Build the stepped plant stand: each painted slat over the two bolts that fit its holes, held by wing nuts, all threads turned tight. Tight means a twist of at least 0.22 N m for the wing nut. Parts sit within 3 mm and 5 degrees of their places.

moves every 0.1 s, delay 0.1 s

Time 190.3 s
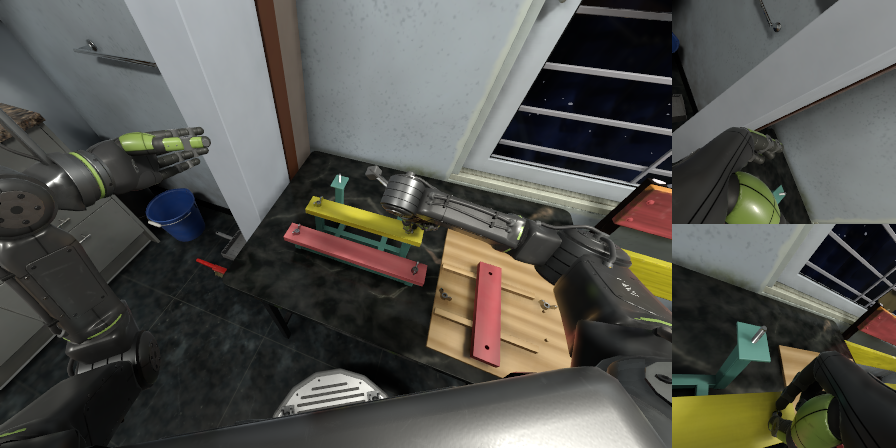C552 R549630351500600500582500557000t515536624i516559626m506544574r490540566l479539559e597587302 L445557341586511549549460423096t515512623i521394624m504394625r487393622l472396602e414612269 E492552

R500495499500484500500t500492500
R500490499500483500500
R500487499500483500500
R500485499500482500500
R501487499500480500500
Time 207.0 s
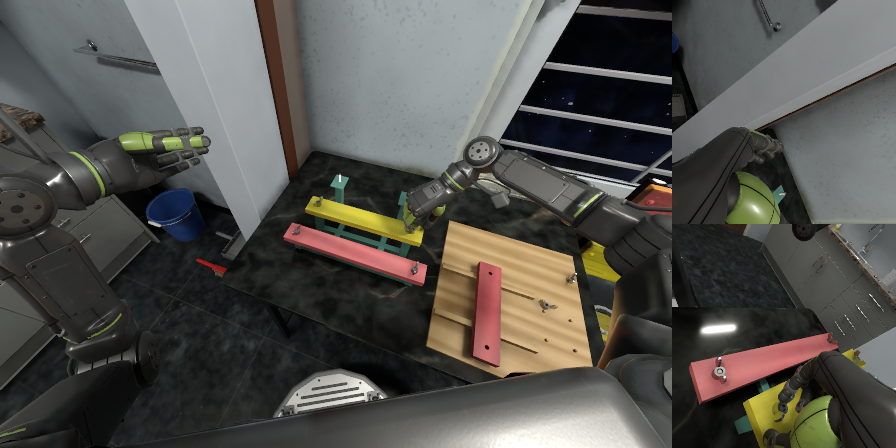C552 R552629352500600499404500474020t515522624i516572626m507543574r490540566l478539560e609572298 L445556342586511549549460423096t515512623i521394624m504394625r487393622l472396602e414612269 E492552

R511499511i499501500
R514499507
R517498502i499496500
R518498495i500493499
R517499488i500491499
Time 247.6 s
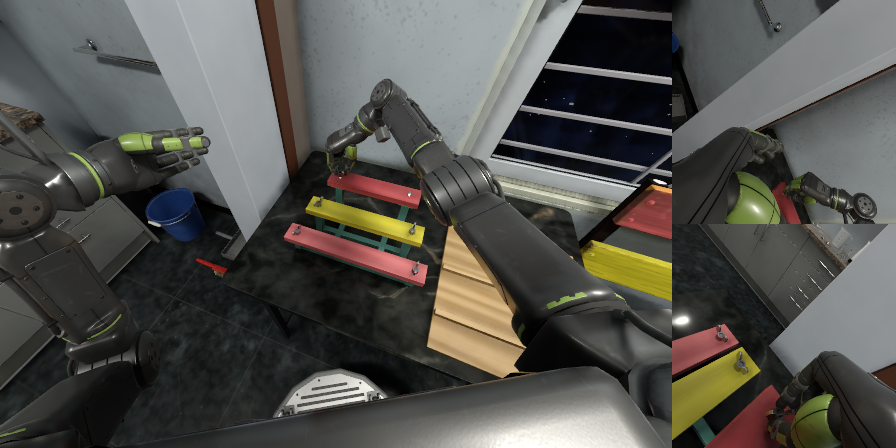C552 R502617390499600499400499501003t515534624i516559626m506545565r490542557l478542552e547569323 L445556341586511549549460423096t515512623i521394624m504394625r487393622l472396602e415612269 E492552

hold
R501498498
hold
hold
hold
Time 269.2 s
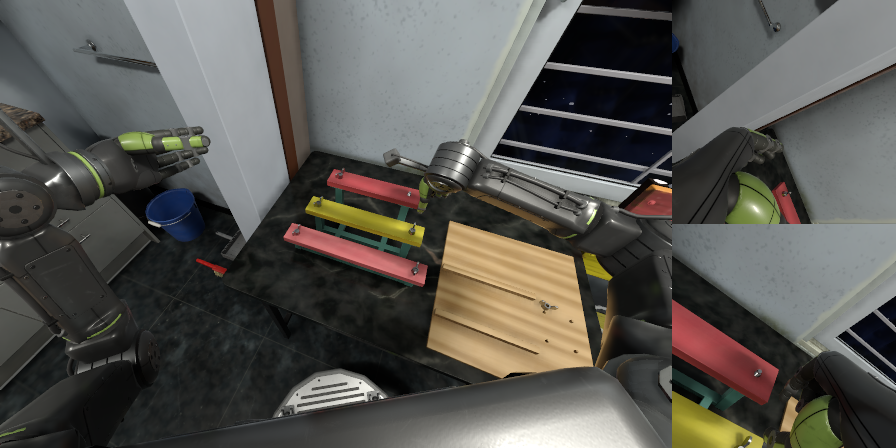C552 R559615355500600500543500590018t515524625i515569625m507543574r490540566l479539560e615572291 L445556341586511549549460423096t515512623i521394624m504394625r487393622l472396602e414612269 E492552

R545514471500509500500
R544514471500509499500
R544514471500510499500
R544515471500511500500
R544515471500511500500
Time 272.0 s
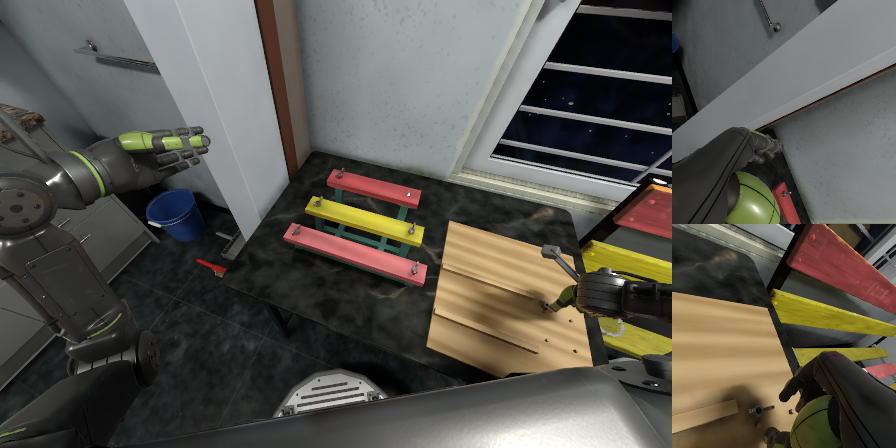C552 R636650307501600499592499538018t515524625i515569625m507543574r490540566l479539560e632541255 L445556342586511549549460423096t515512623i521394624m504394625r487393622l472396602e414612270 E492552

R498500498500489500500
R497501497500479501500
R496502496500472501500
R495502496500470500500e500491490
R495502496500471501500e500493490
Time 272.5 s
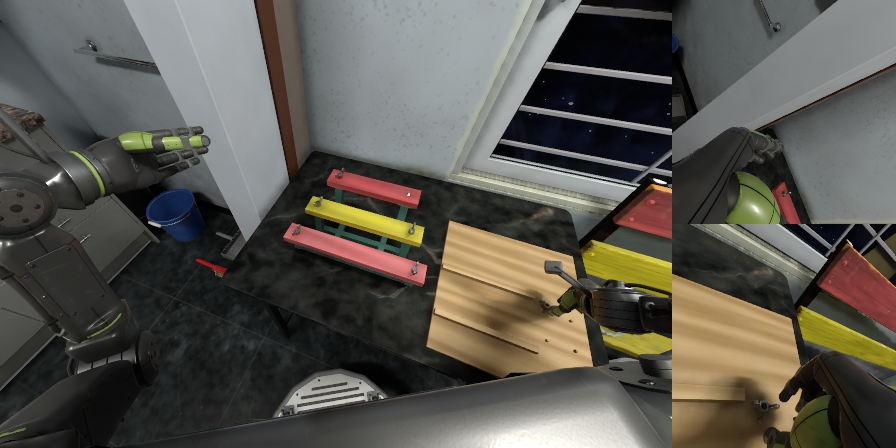C552 R634651306500600499572501570018t515524625i515569625m507543574r490540566l479539560e631537252 L445556342586511549549460423096t515512623i521394624m504394625r487393622l472396602e414612270 E492552

R496503497501474501500e500496493
R497506496500484500500
R497508498
R499509500
R500507500
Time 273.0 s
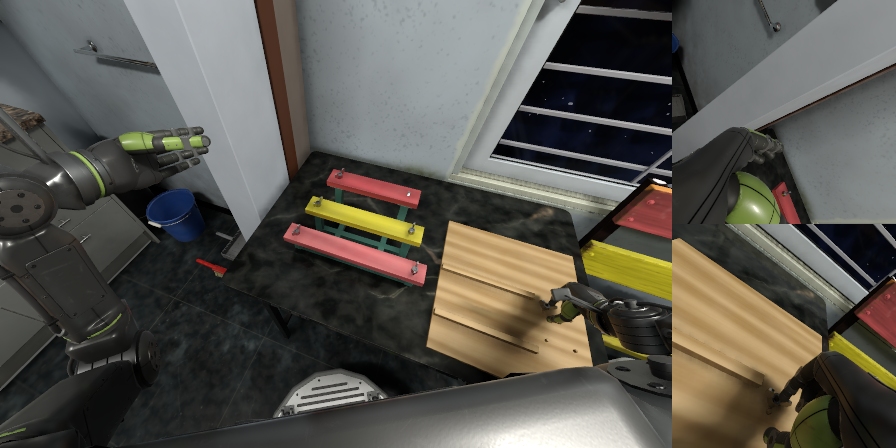C552 R633655305499600499552501585018t515524625i515569625m507543574r490540566l479539560e631539252 L445556342586511549549460423096t515512623i521394624m504394625r487393622l472396602e414612270 E492552

R499504500
hold
R501500498
R503500497
R505500496
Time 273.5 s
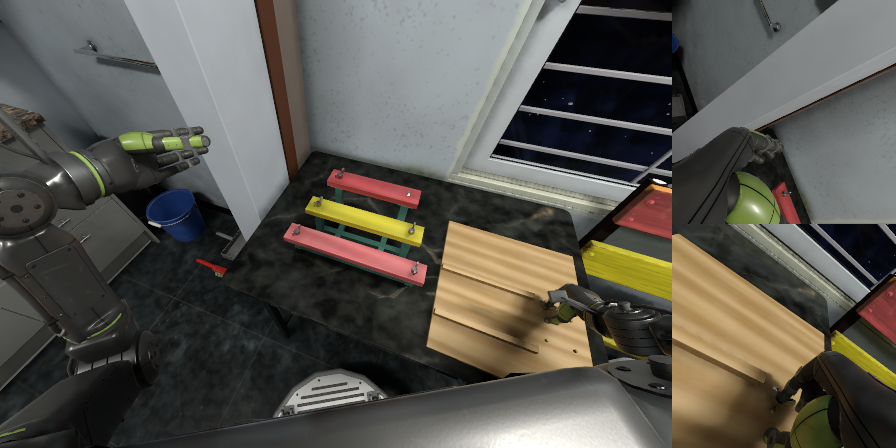C552 R634656306499600500552501585017t515524625i515569625m507543574r490540566l479539560e632540252 L445556342586511549549460423096t515512623i521394624m504394625r487393622l472396602e414612270 E492552

R505500496
R505500495
R505500495i500501500
R505500495
R505500495
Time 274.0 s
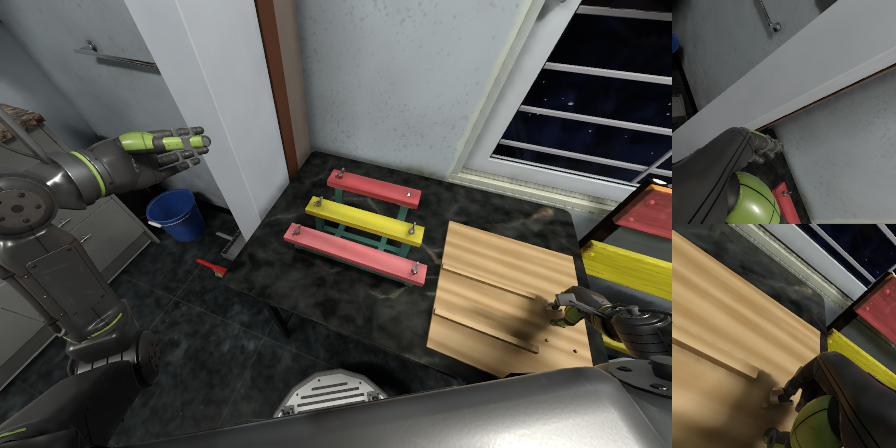C552 R637656304499600500552501585017t515524625i515569625m507543574r490540566l479539560e632539251 L445556342586511549549460423096t515512623i521394624m504394625r487393622l472396602e414612270 E492552

R505500496
R504500496
R502500497i499501501m500500501
hold
R499497499
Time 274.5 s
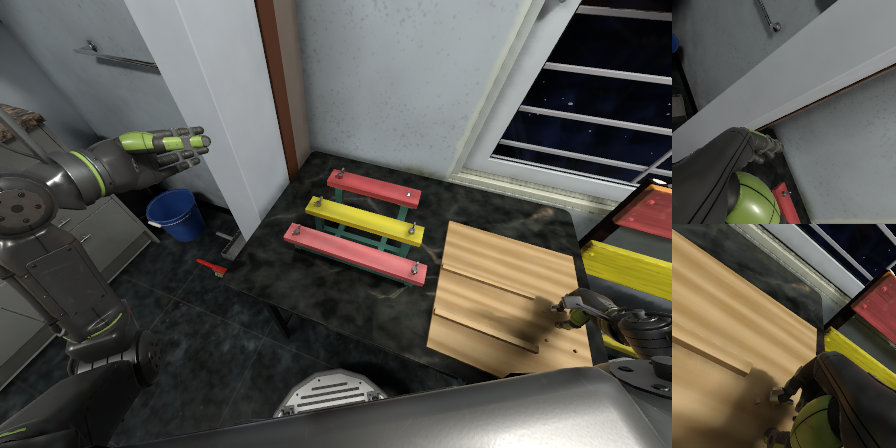C552 R639656303500600500552500585017t515524625i515569626m507543574r490540566l479539560e632539251 L445556342586511549549460423096t515512623i521394624m504394625r487393622l472396602e414612270 E492552

R497494500i499502500
R497489501
R498485500i500500499
R498489499
hold
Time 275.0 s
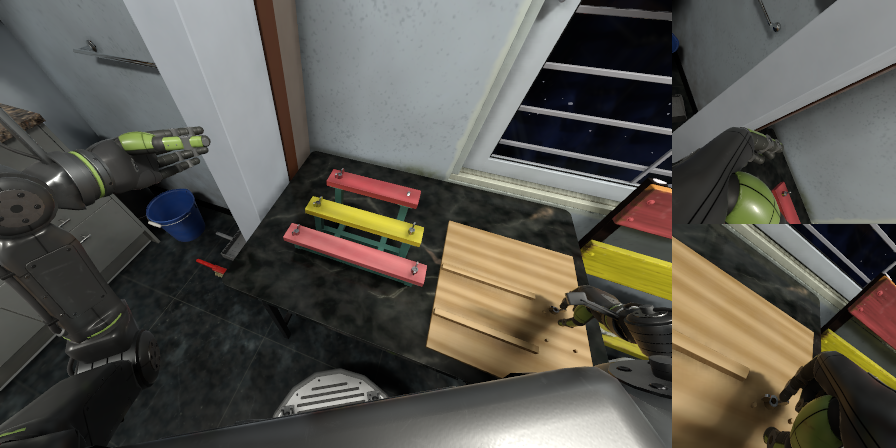C552 R638652303500600499552501585018t515524625i515570625m507543575r490540566l479539560e631536249 L445556342586511549549460423096t515512623i521394624m504394625r487393622l472396602e414612270 E492552

hold
R500499500
hold
hold
R503489506500506500500
R506482512501512500500
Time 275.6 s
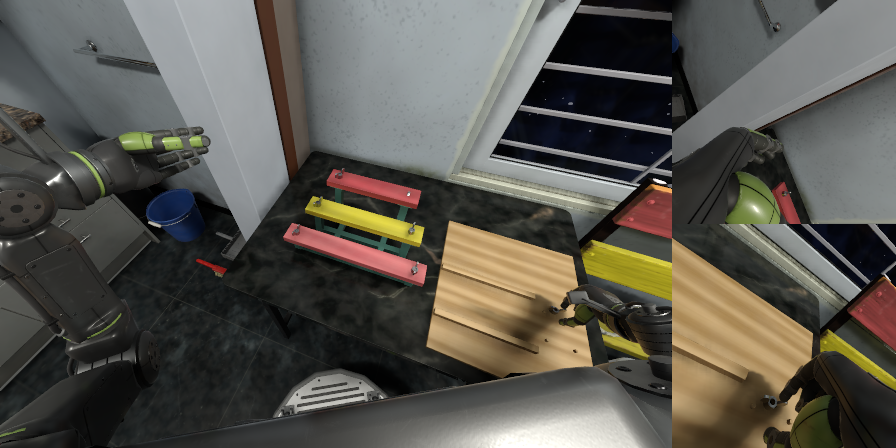C552 R638650304499600499555501583018t515524625i515570625m507543575r490540566l479539560e631534249 L445556342586511549549460423096t515512623i521394624m504394625r487393622l472396602e414612270 E492552

R506493511501512500500
R504508508500508501500
R502509505500504501500
R500503501500502500500
hold
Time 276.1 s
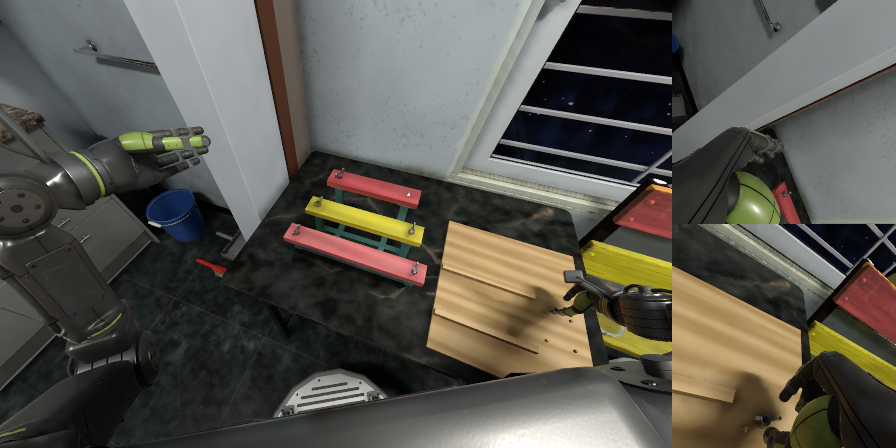C552 R640651308498600500566501575018t515524625i515570625m507543575r490540566l479539560e631536252 L445556342586511549549460423096t515512623i521394624m504394625r487393622l472396602e414612270 E492552

hold
R499502499500493499500
R500506499500486499500
R500510499500482500500
R499512498500482500500
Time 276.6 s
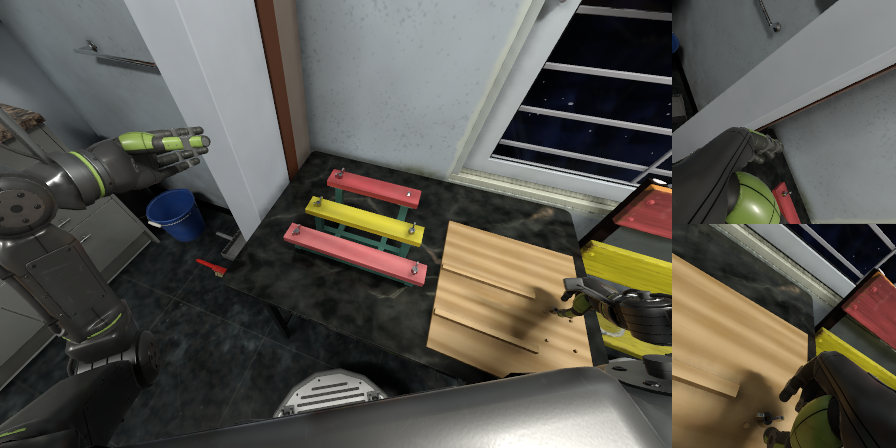C552 R641653308499600500552501585018t515524625i515570625m507543575r490540566l479539560e631538252 L445556342586511549549460423096t515512623i521394624m504394625r487393622l472396602e414612270 E492552

R499513498500488499500
R499513499500494499500
R499508500
hold
R499499499t500501500
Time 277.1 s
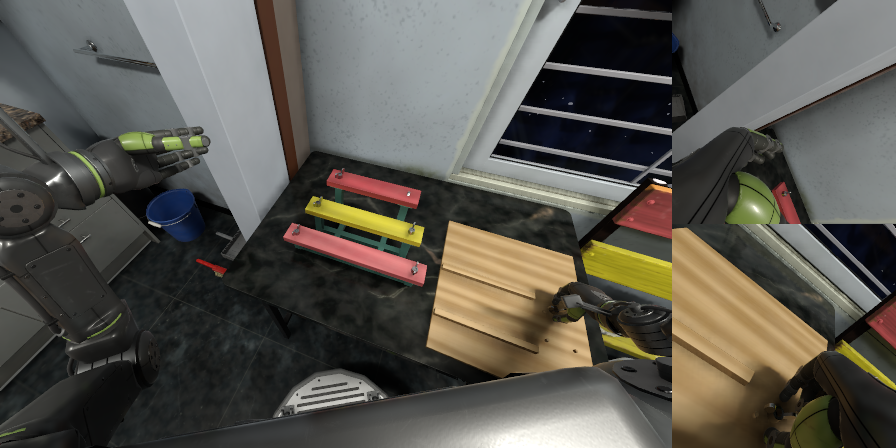C552 R640659308500600499541500591018t515524625i515570625m507543575r490540566l479539560e632542252 L445556342586511549549460423096t515512623i521394624m504394625r487393622l472396602e414612270 E492552

hold
Rt500506500i500496501
hold
R500498500t500506500i500495500
Rt500505500i501492500
Rt500504500i501492500
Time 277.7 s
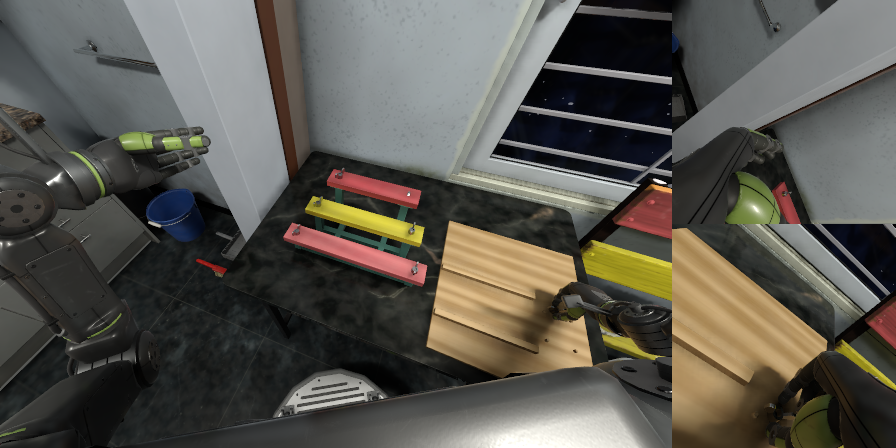C552 R641659308500600499542500591009t515530625i515565626m507543575r490540566l479539560e632542252 L445556342586511549549460423096t515512623i521394624m504394625r487393622l472396602e414612270 E492552

Rt500505500i501494500
Rt500505500i501492500
Rt500501499i500496499
R499499499t500505498i501492497m500500498r500500499l500500499
Rt501508497i501491496m500500497r500500497l501500497
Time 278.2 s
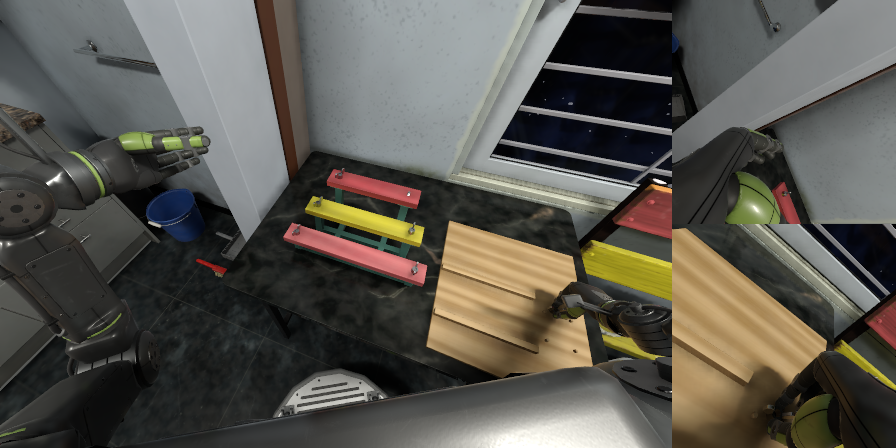C552 R640658308500600500542500591004t515532625i516558626m507543574r490540566l479539559e632542252 L445556342586511549549460423096t515512623i521394624m504394625r487393622l472396602e414612270 E492552

Rt501510497m500500497
Ri501493498m500500497r500500497
Rt501508498m500500497r500500497l500500497
Rt501508498i501492498m500500497
Rm500500497r500500497
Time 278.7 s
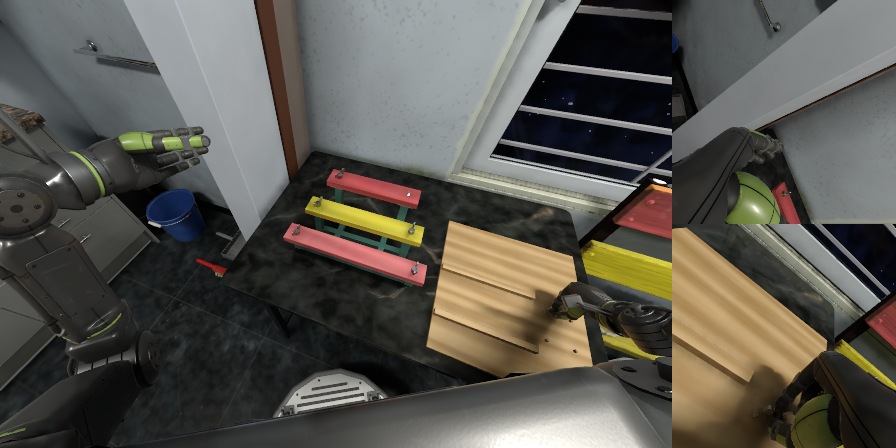C552 R640659308500600500542500591003t515533624i516558626m507544569r491540561l479539555e632542252 L444556342586511549549460423096t515512623i521394624m504394625r487393622l472396602e414612270 E492552

R499498499m500500497l500501498
R499496499
R499493499m500500497r499501498
R499487500
R498481501m500501498l500501499
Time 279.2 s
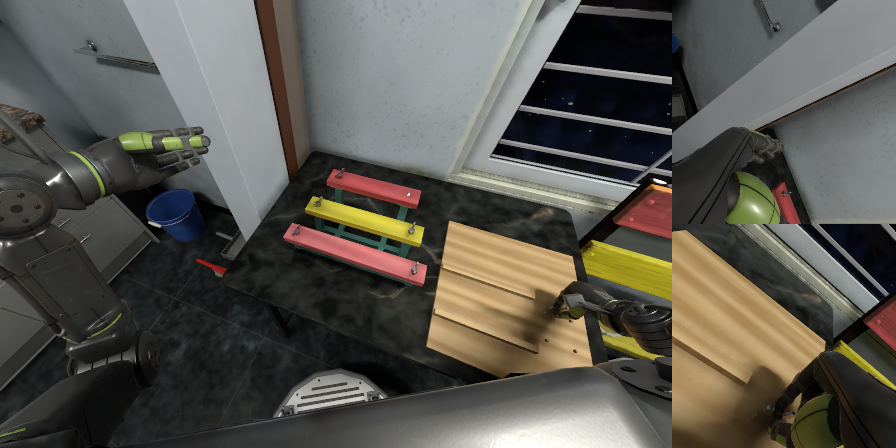C552 R640656308500600500542500591003t515533624i516558626m507544565r490540558l479540553e631540251 L444556342586511549549460423096t515512623i521394624m504394625r487393622l472396602e414612270 E492552

R489473507501495500500
R478467514501490501500r500502499
R468466522500486500500
R462469526500483500500
R459472529500481500500
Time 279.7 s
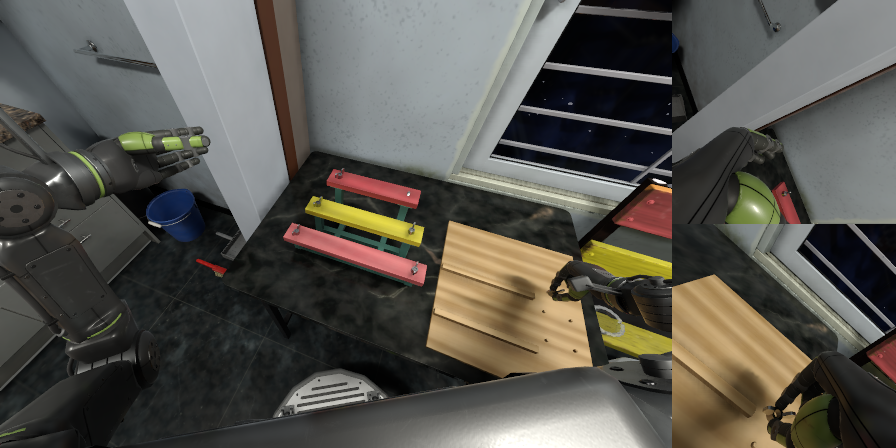C552 R628641316500600500523500597003t515533624i516558626m507545564r490542557l478541552e629529252 L444556342586511549549460423096t515512623i521394624m504394625r487393622l472396602e414612270 E492552

R459473530500481500500
R458474530500481501500
R458474530501481501500
R457475530501480500500
R457476530501480500500
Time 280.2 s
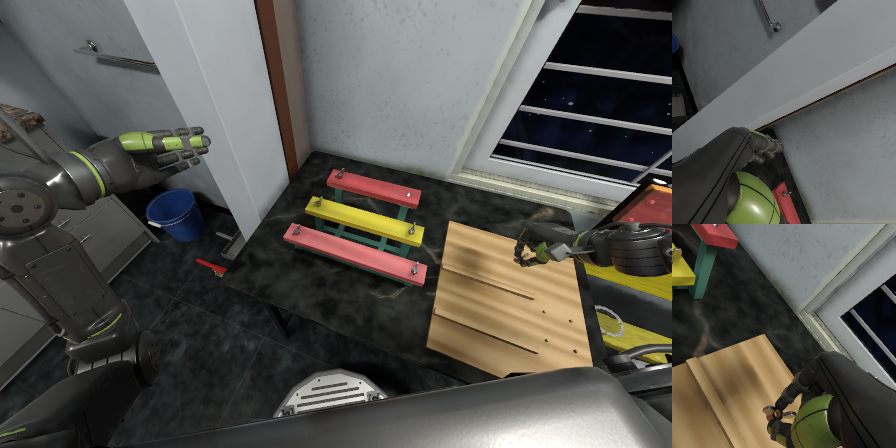C552 R606628332500600500488500599003t515533624i516558626m507545564r490542557l478541552e624519265 L445556342586511549549460423096t515512623i521394624m504394625r487393622l472396602e414612270 E492552

R457477531501480501500
R457478531500481501500
R456478530500481501500
R456478530501480501500
R457479530501480500500e479494528
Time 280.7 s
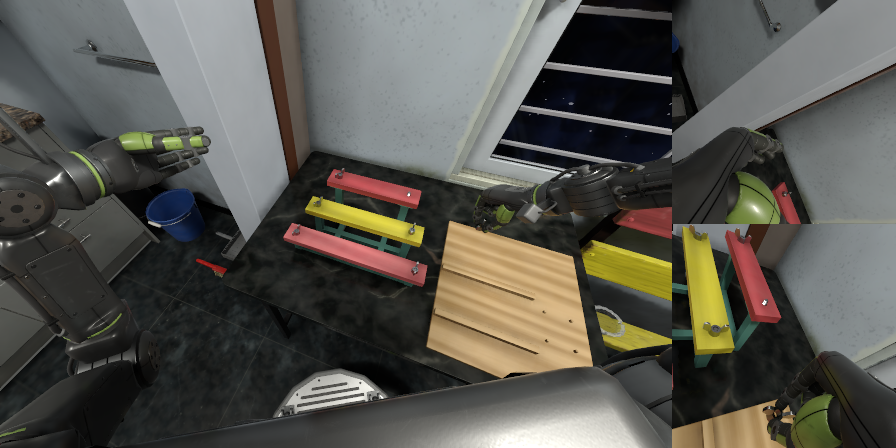C552 R583617349499600499453500588003t515533624i516558626m507545564r490542557l478541552e612511282 L445556342586511549549460423096t515512623i521394624m504394625r487393622l472396602e414612269 E492552

R457481530501480500500e478497528
R456482530500480501500e477500529
R456483530500480501500
R457485530501481500500
R460489527501482500500
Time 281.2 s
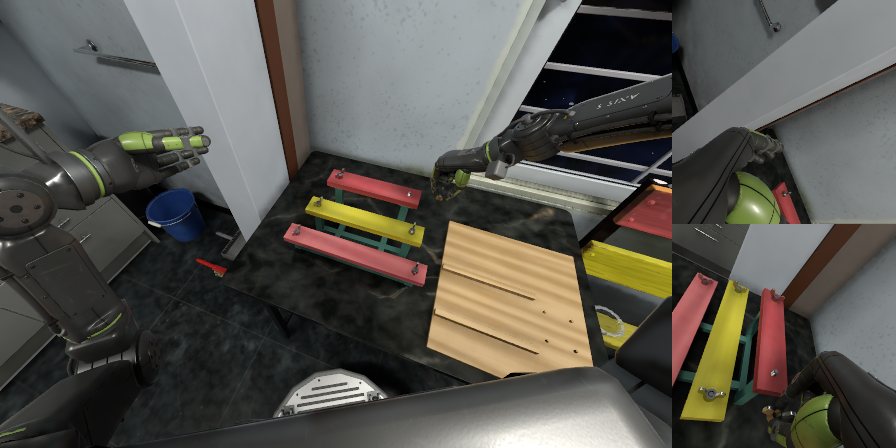C552 R560608366499600499424500565003t515533624i516558626m507545564r490542557l478541552e599511298 L445556341586511549549460423096t515512623i521394624m504394625r487393622l472396602e414612269 E492552

R468495521500486501500
R479501514500490501500
R490502506
hold
hold
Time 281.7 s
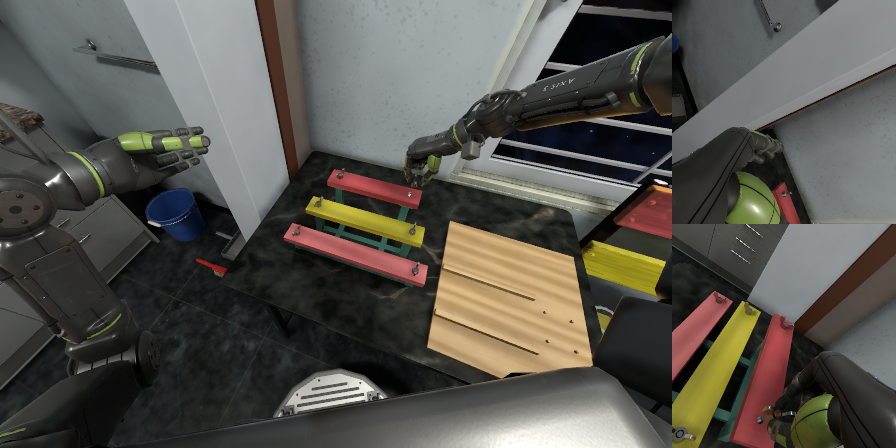C552 R550608373499600498415500552003t515533624i516558626m507545564r490542557l478541552e592515306 L445556341586511549549460423096t515512623i521394624m504394625r487393622l472396602e414612269 E492552

R500499499501500500500
hold
R500499499
Re507507499
Re513512498
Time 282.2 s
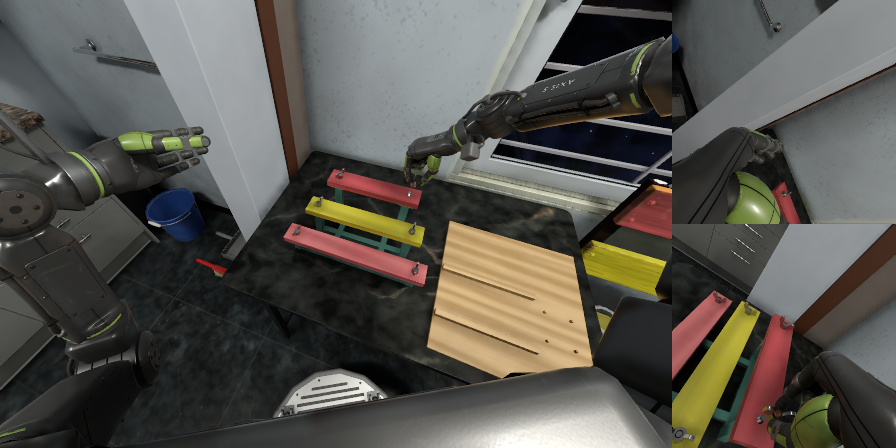C552 R550608373499600499414500552003t515533624i516558626m507545564r490542557l478541552e594516305 L445556341586511549549460423096t515512623i521394624m504394625r487393622l472396602e414612269 E492552

Rt502508498e515514497
Re514515498
Re514517498
R500499499e513518498
Re512518498
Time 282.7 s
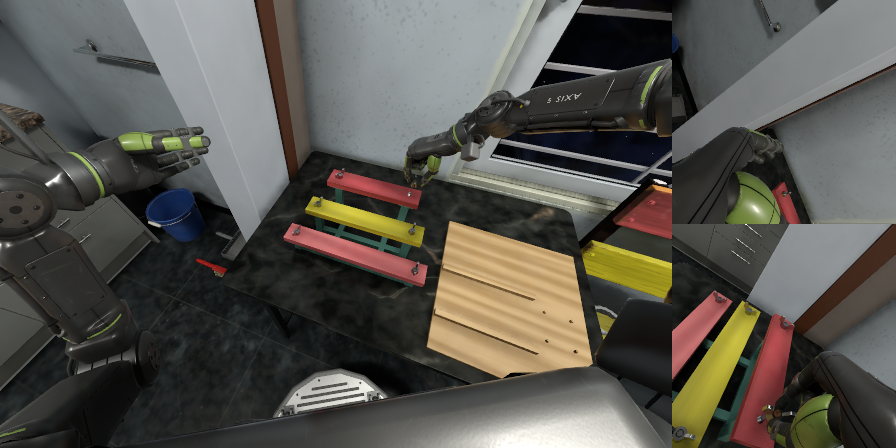C552 R550608373499600499414499552003t516533624i516558626m507545564r490542557l478541552e602524304 L445556341586511549549460423096t515512623i521394624m504394625r487393622l472396602e414612269 E492552

Re512519498
Re511520498
R500499499e508516498
Re504511500
hold
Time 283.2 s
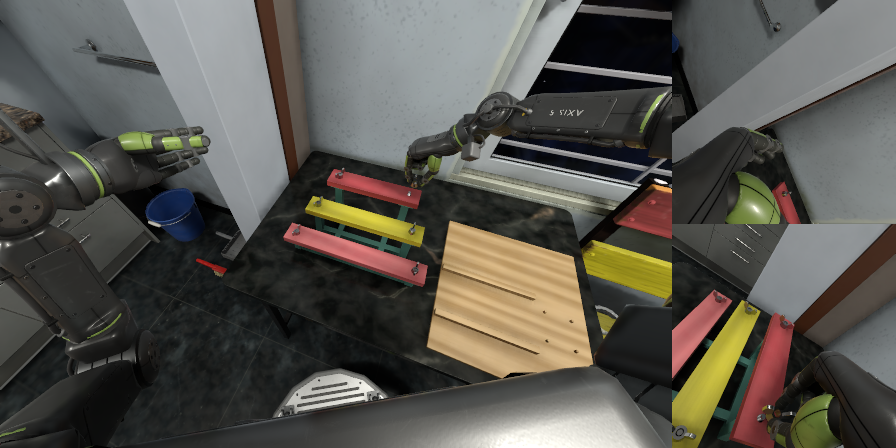C552 R551608373499600499414499552003t516533624i516558626m507545564r490542557l478541552e606531302 L445556341586511549549460423096t515512623i521394624m504394625r487393622l472396602e414612269 E492552

hold
hold
R499499499
R499501499
R498503499500500499500e495497504
R498504500e494496504
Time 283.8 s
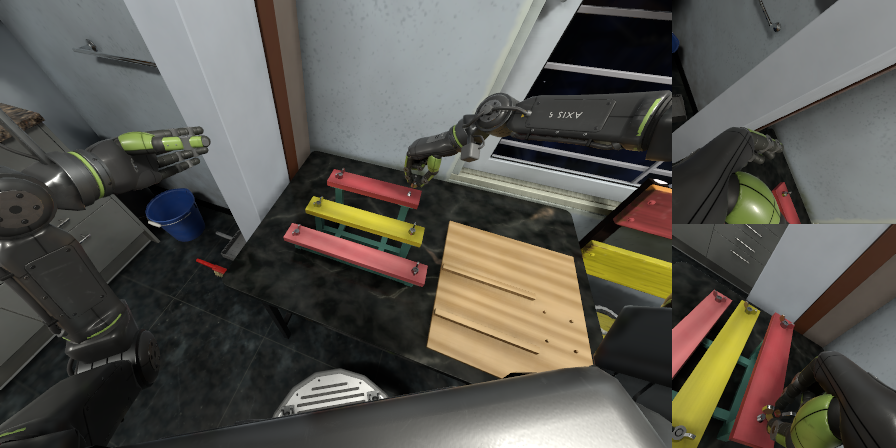C552 R550609373499600499414500552003t516533624i516558626m507545564r490542557l478541552e606532303 L445556341586511549549460423096t515512623i521394624m504394625r487393622l472396602e414612269 E492552

R498503500e494496504
R498504499e495498504
R498503499e495498504
R499504499
R499504500
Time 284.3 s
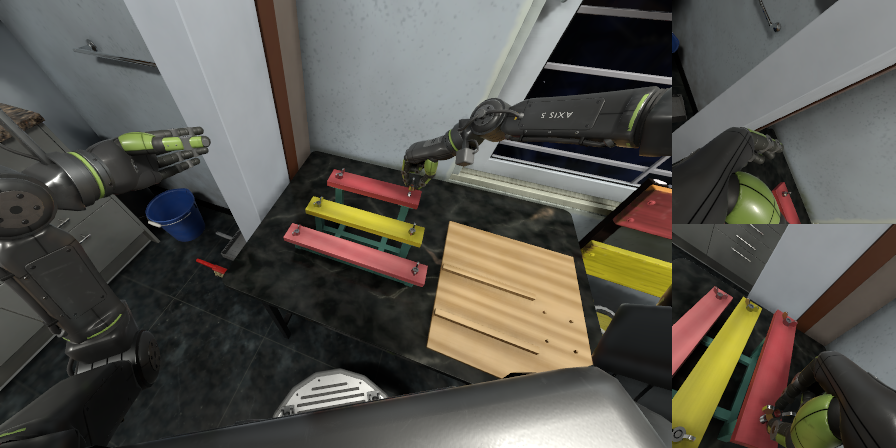C552 R550612373499600499414500552003t516533624i516558626m507545564r490542557l478541552e604530304 L445556341586511549549460423096t515512623i521394624m504394625r487393622l472396602e414612269 E492552

R498504500e495500504
R498504499e494497504
R499503499
R499504499
R500504499
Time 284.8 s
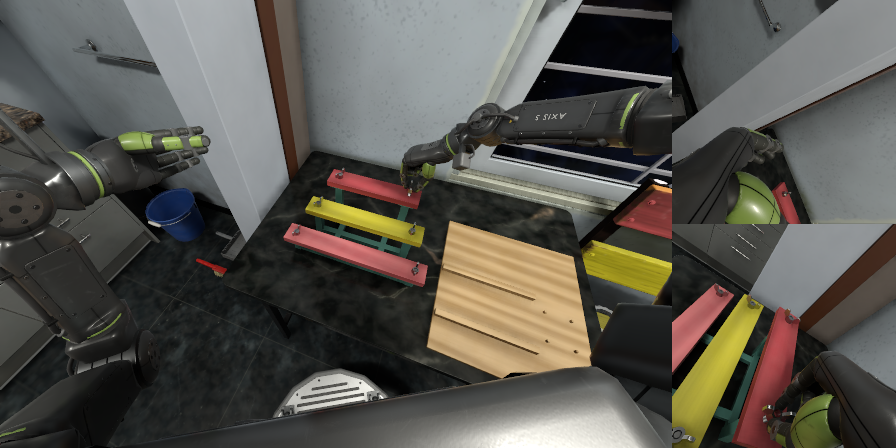C552 R549615374500600499414500552003t516533624i516558626m507545564r490542557l478541552e603530305 L445556341586511549549460423096t515512623i521394624m504394625r487393622l472396602e414612269 E492552

R500504499
R500504499
R499504499e496499503
R499502499
R499498499e500501500
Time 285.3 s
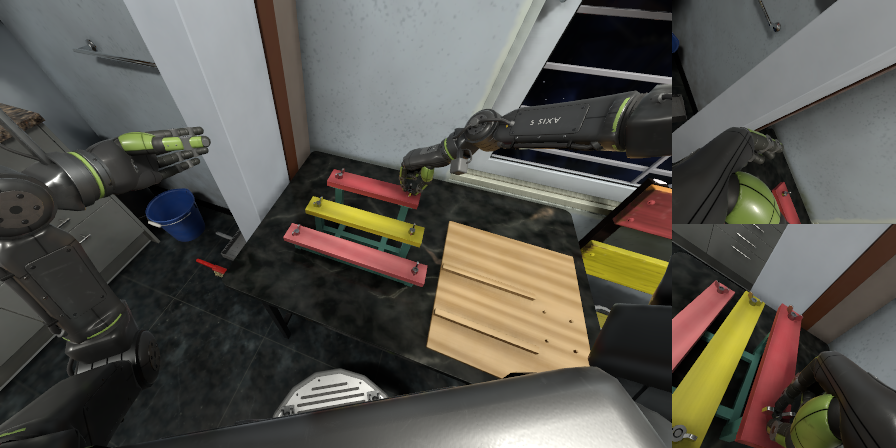C552 R549617374499600499415500552004t516532625i516557626m507545564r490542557l478541552e602531306 L445556341586511549549460423096t515512623i521394624m504394625r487393622l472396602e414612269 E492552

hold
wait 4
R500499498t500506499i501496499
Rt500502500i500499500
R501498496t500499500i500501500
R502497495501500499500t500496500i499503500
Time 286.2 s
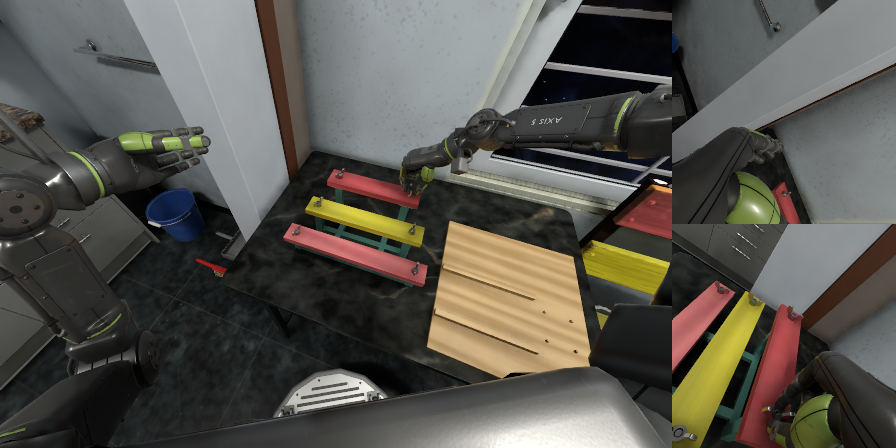C552 R550617373499600499415500552005t516532625i516558626m507545564r490542557l478541552e602531306 L445556341586511549549460423096t515512623i521394624m504394625r487393622l472396602e414612269 E492552

R503497495t500494499i499506499
R503496495t500490500i500513499m500499505r500500502l500499502
R507497499t500493500i500513498m500500504r500497504l501497503
R512498503i500509499m500500504r500498506l500499505
R514499502i500501500m499500506r500500504
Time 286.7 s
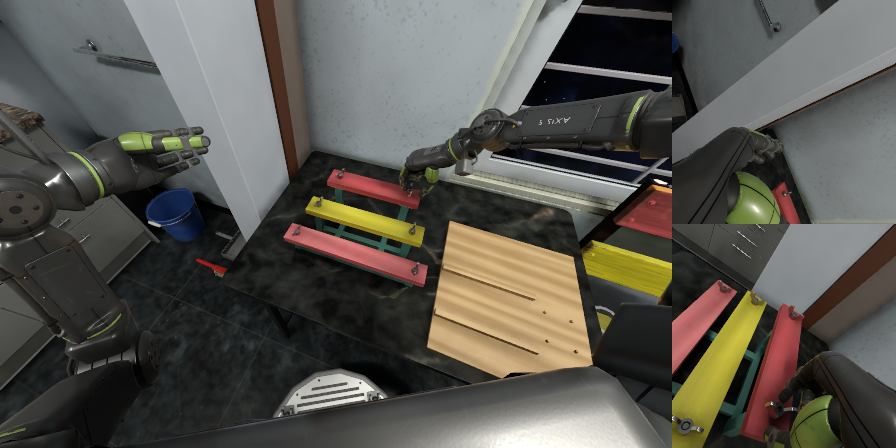C552 R552616373500600500415500552021t515523625i515573625m507544568r490540560l479539555e604530304 L445556341586511549549460423096t515512623i521394624m504394625r487393622l472396602e414612269 E492552

R513499498i500497501r500500504l500500503e503499497
R513499493e505496494
R513499489i500494500r500500502l501500502
R509500484i500492499
R504500480i501490499r500500501
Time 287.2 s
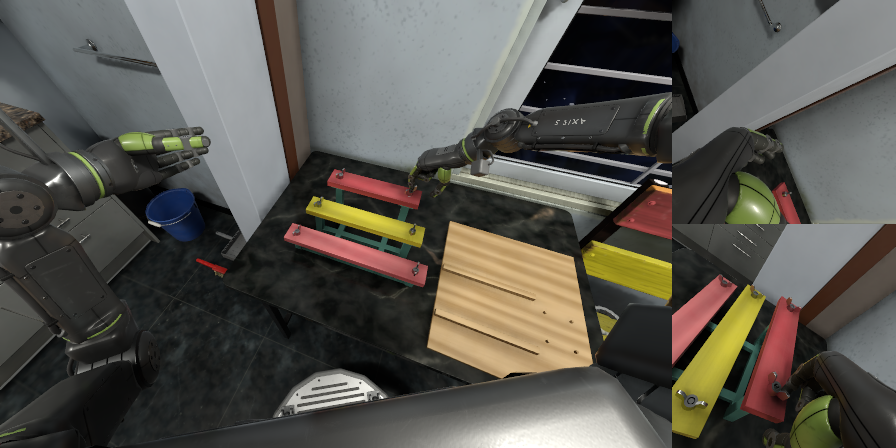C552 R559616370500600500415500552024t515522625i514578626m506544574r490540565l479539559e608529300 L445556341586511549549460423096t515512623i521394624m504394625r487393622l472396602e414612269 E492552

R494500481i501489499
R486499484i502491499
R481499492
R480500501i501499500m500500501
R483500509i500503501
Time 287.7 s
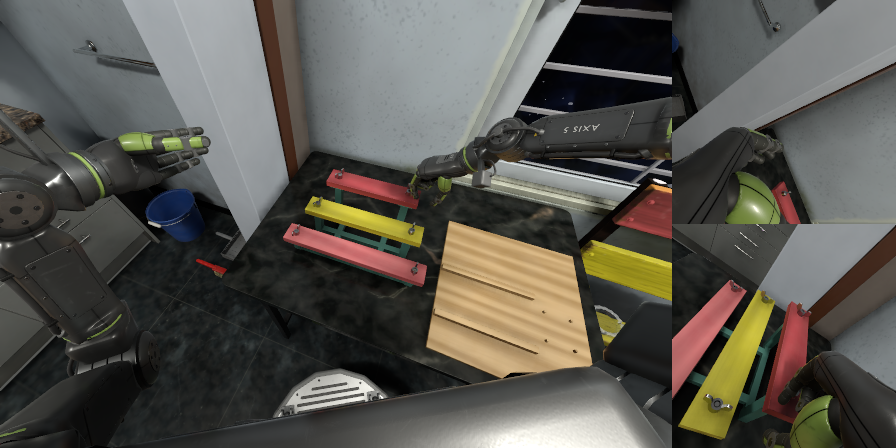C552 R554616365500600500415500552016t515522625i516563624m506544574r490540566l479539559e606526301 L445556341586511549549460423096t515512623i521394624m504394625r487393622l472396602e414612269 E492552

R489499514i499507501
R496499517i498510502
R503499518i497511502
R510499515i497507501
R513499509i498505500
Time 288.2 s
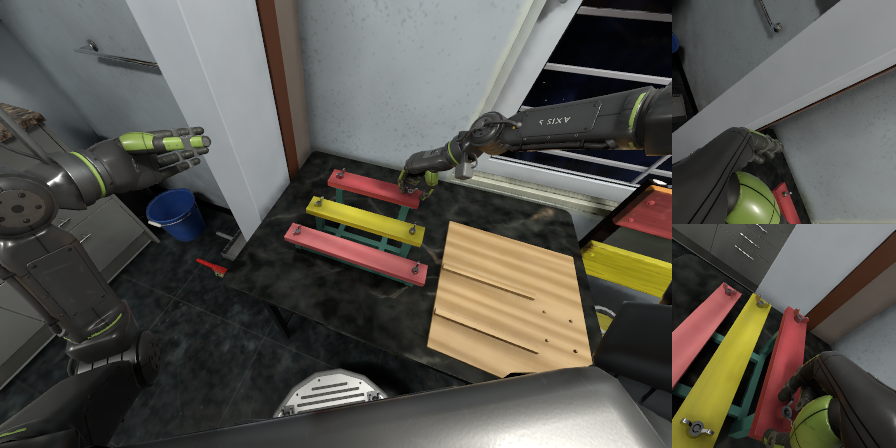C552 R551616371500600499414501551020t515522625i516571626m506544574r490540566l479539559e603528305 L445557342586511549549460423096t515512623i521394624m504394625r487393622l472396602e415612269 E492552

R514498504
R515498499i498500499
R515498494i499497499
R513499489i499495499
R509499484i500492499
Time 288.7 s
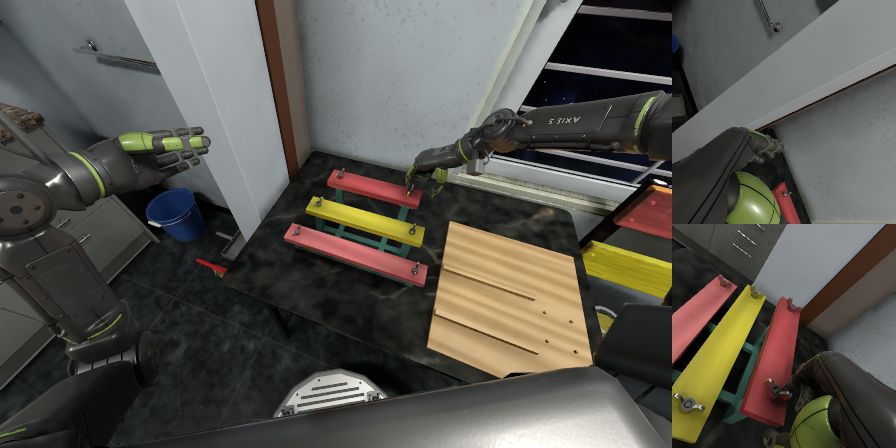C552 R558616371500600500414500552024t515522625i513579626m506544574r490540566l479539559e607529301 L445556341586511549549460423096t515512623i521394624m504394625r487393622l472396602e414612269 E492552

R504499481i501490499
R495500481i501489499
R486500484i501490499e499496499
R481499491i501494500e494497505
R480500499
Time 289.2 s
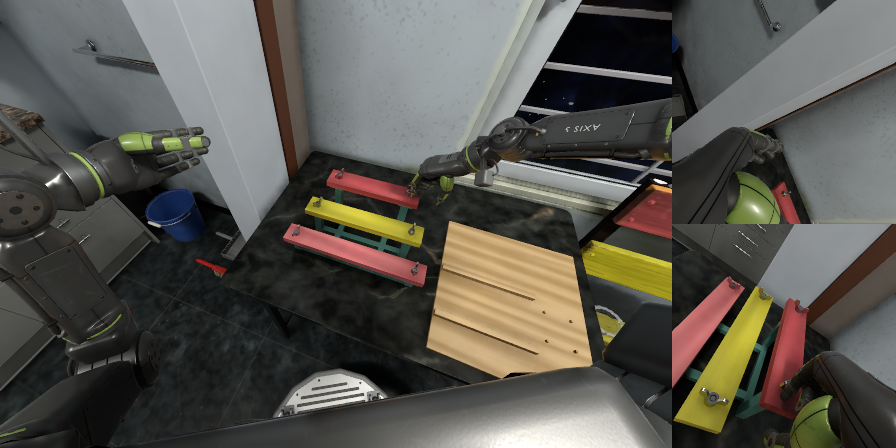C552 R556616365500600500415500552019t515522625i515567624m506543574r490540566l479539559e608527299 L445556341586511549549460423096t515512623i521394624m504394625r487393622l472396602e414612269 E492552

R483500508
R489500513i500504501
R496500515i500506501
R501500514i499507501
R507499512i499507501
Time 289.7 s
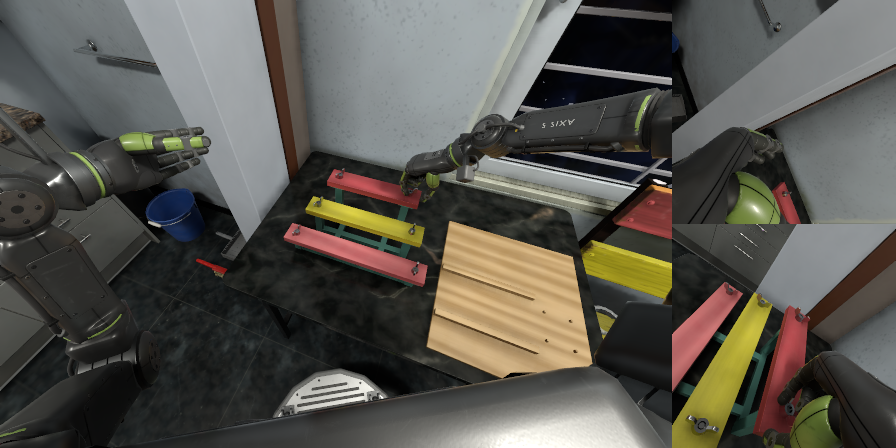C552 R551617370500600499414500552018t516522625i516566625m506544574r490540566l479539559e603528304 L445557342586511549549460423096t515512623i521394624m504394625r487393622l472396602e414612269 E492552

R511498509i498506501
R514498505i498505500
R516499500
R516499494i499499500
R514499489i500496500
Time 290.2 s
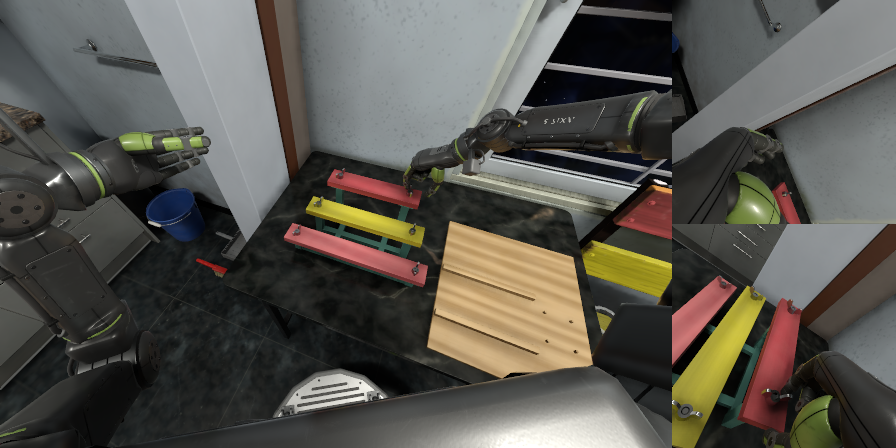C552 R556617373500600500414500552023t516522625i515577626m506544574r490540566l479539559e605530304 L445556341586511549549460423096t515512623i521394624m504394625r487393622l472396602e414612269 E492552

R510499483i500493499
R504500480i501490499
R495500480i502489499
R486499483i502490499
R481499491e494497505
